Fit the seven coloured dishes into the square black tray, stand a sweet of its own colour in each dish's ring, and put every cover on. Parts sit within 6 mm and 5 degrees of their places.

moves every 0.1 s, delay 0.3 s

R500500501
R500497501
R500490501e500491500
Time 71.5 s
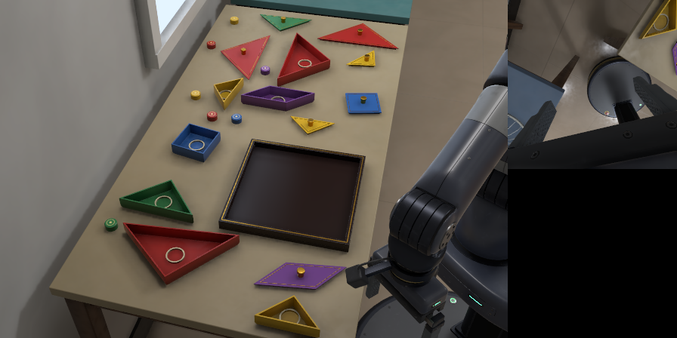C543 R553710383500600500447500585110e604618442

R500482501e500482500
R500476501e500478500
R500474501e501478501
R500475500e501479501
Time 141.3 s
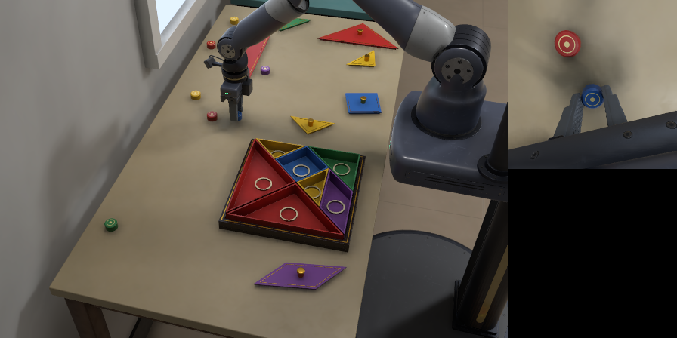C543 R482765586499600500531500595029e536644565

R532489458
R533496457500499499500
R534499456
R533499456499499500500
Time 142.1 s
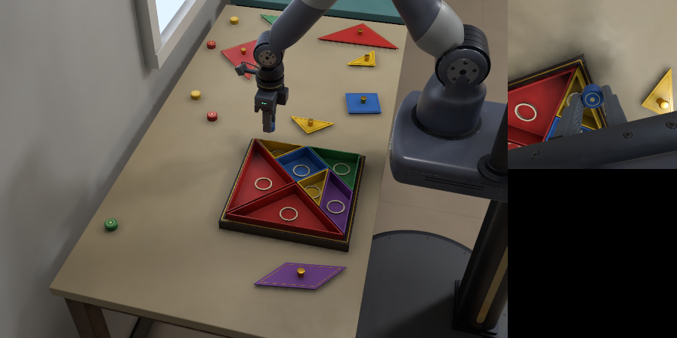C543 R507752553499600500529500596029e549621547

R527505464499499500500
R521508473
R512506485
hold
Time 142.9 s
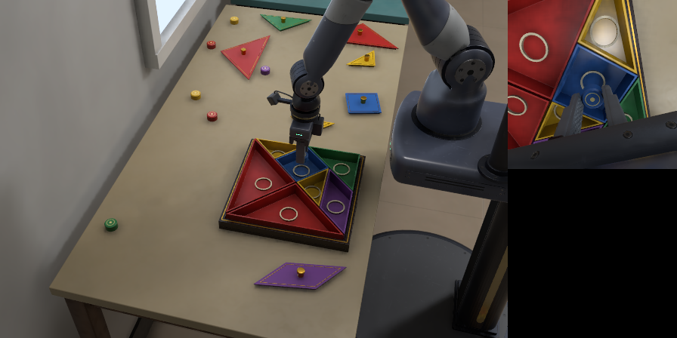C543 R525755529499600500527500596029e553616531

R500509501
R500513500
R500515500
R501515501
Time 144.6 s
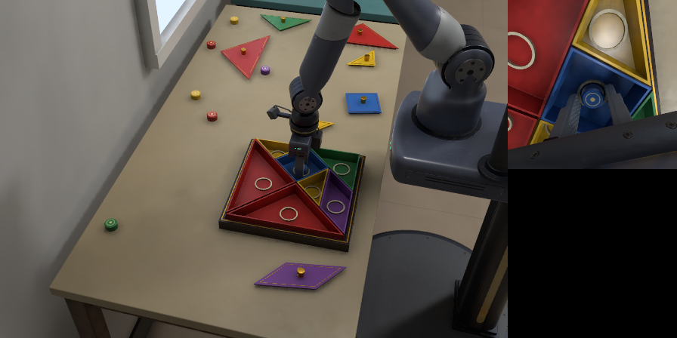C543 R525765530499600500527500596037e544624531

R476470495
R461476491500501500509
R452487489
R449495489500501500500
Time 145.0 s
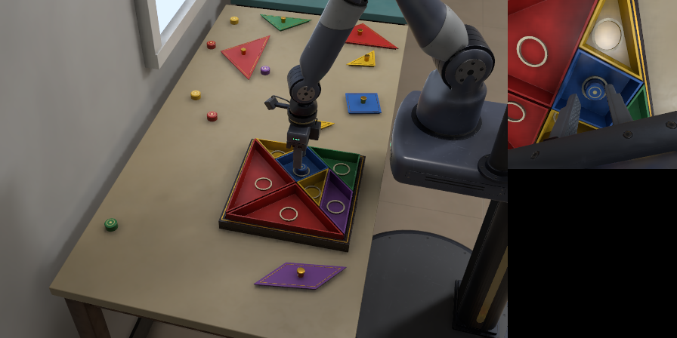C543 R522757529499600500527500596037e550619531

R448499489500502500500
R447499488500502500500
R447500488
R448500489500501500500
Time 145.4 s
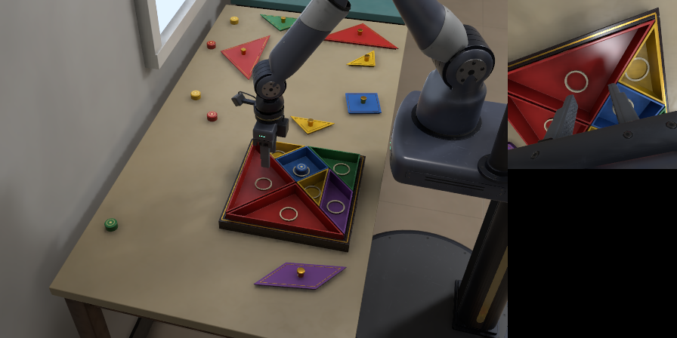C543 R501751524499600500529500596046e548620529

R448499489500502501500
R448499488
R448500488500501501500
R453503490
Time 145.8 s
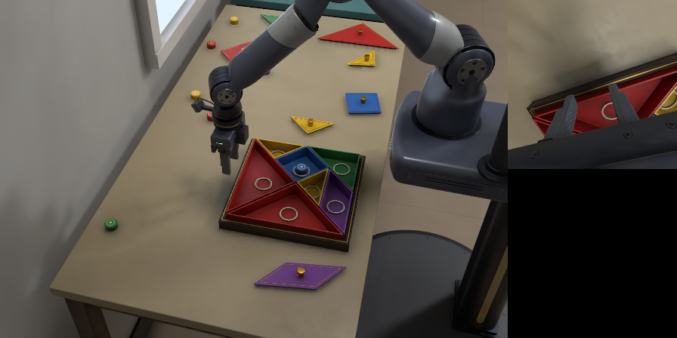C543 R478752518500600500531499595046e539631526

R461507492500501501500
R474507495
R489503498
hold
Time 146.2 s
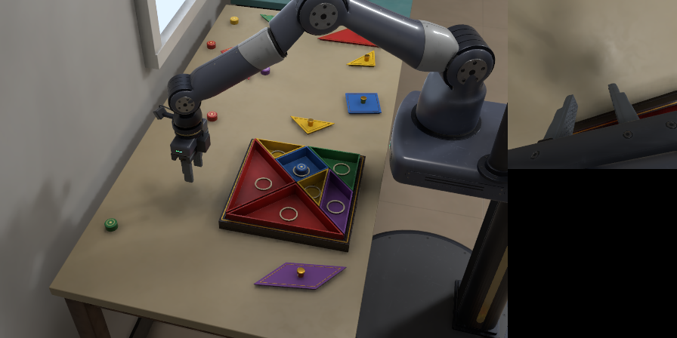C543 R457753513500600501532499595046e529647524

hold
hold
hold
hold
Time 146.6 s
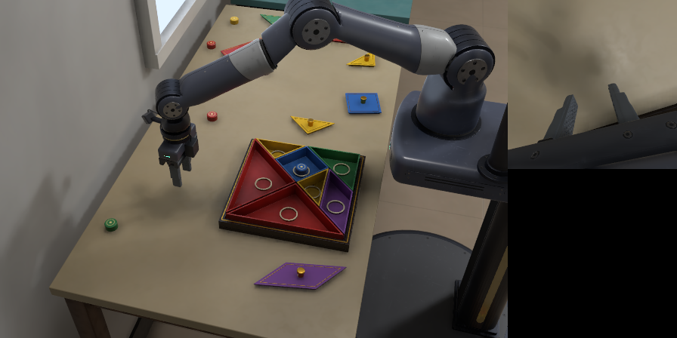C543 R452755512500600501533499594046e526655523

R501499501
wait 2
R501499501 B503503500
B510509501
B521519502
B531528503
B539535503
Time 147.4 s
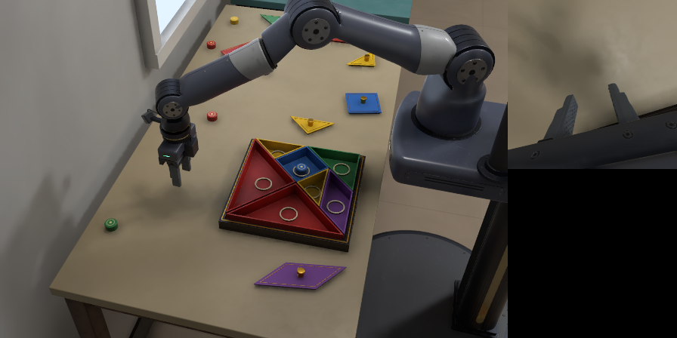C543 R451754512499600501533500594046e526655523

B544539504
B544540504
B541537504
B536532503
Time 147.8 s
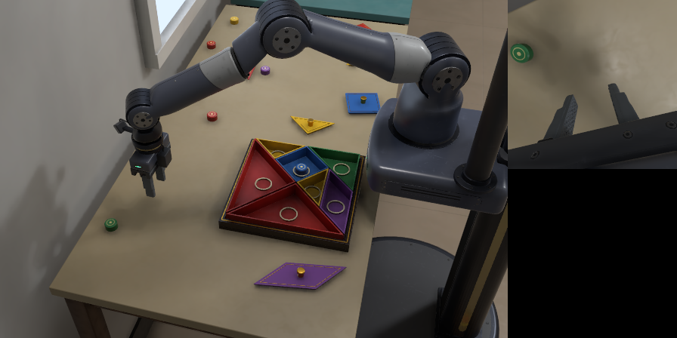C543 R434754502499600501532500595046e511655515

B528525503
B517516502
B507506501
hold
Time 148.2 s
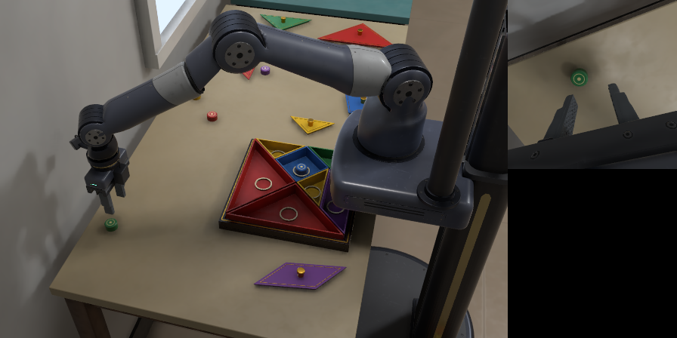C543 R413755490499600501531499595046e489655503

hold
hold
hold
hold
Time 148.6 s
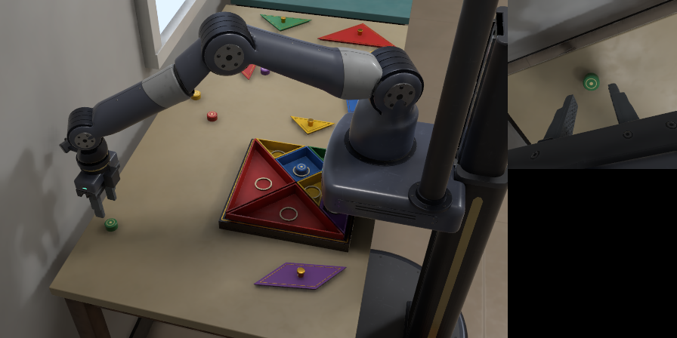C543 R411754488499600501531500595046e484654500

hold
R502509500
R502518499499501500500
R502523499
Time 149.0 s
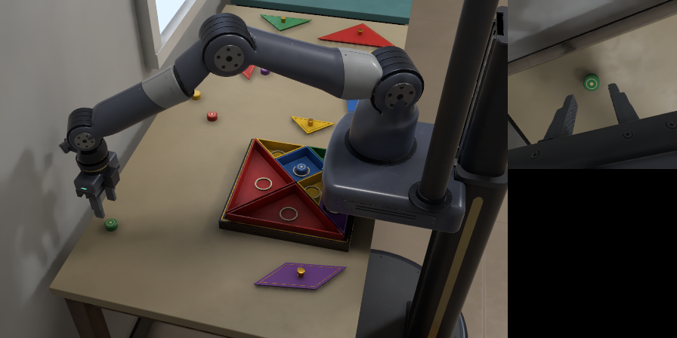C543 R410755487499600501531500595046e484655500

R501520500
R502519500
R501515500
R501510500
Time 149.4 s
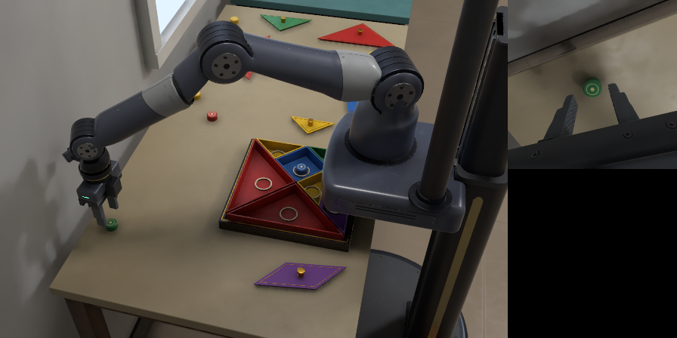C543 R411763487500600500532500595046e483659500

R501505501
R501502501
hold
hold
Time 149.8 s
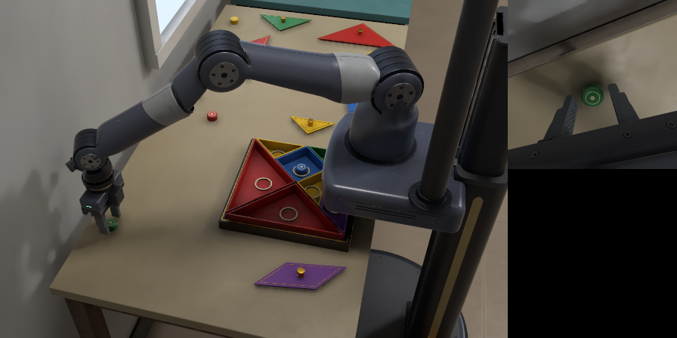C543 R411768487500600500532500595046e481664499

R501499500500500500481
hold
hold
hold
hold
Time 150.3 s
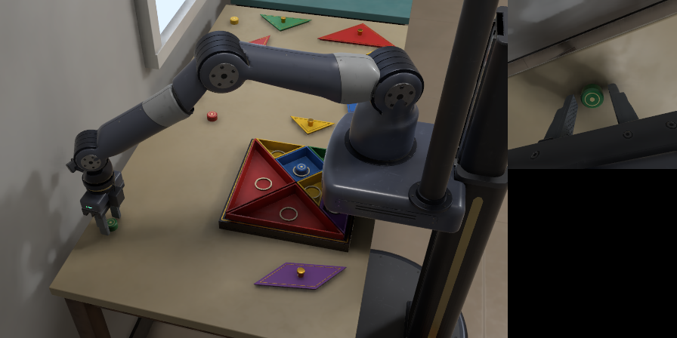C543 R411769487500600500532500595041e481664499

hold
R501493501
R502485501
R506469498
R513458494
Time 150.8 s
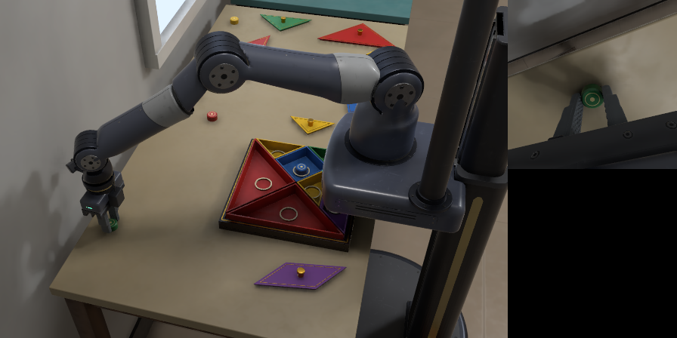C543 R411769487500600500532500595029e481664499

R526460486
R538471480
R545484476
R548493474
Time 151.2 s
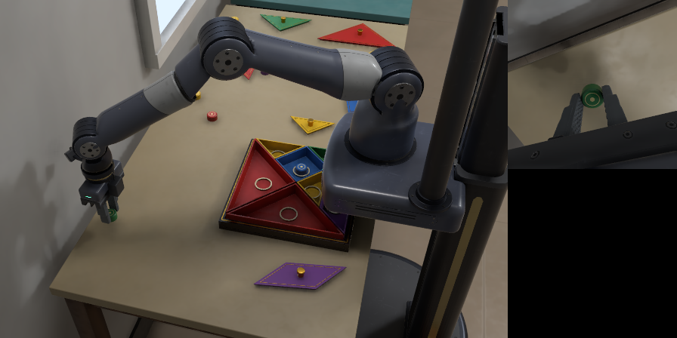C543 R413758486499600500531500595029e485654499

R549498474500501500500
R549498475
R549499474
R549499474
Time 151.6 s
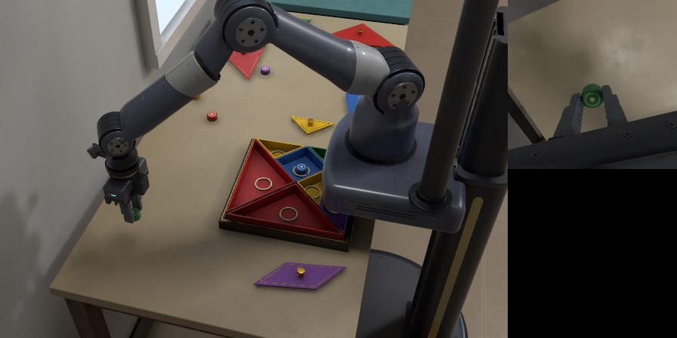C543 R431750476499600500532500595029e495637494

R549499474
R549499475
R549500475500501499500
R549499474
